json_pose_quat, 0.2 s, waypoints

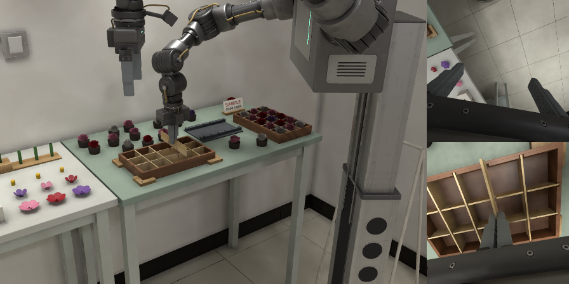R 513 -240 79, 2 -4 -100, -82 -58 0, 2. L 555 304 453, 0 0 -100, 0 100 0, 110. Base. Camera 400 1273 738, -2 -91 -40, -100 2 1
{"right": {"position": [0.513, -0.240, 0.079], "rotation": [0.011, 0.887, -0.461, 0.018], "gripper": 0.002}, "left": {"position": [0.555, 0.304, 0.453], "rotation": [0.000, 0.000, -1.000, 0.000], "gripper": 0.110}, "base": [0.000, 0.000, 0.000]}

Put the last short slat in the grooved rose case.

{"right": {"position": [0.512, -0.239, 0.074], "gripper": 0.000}}
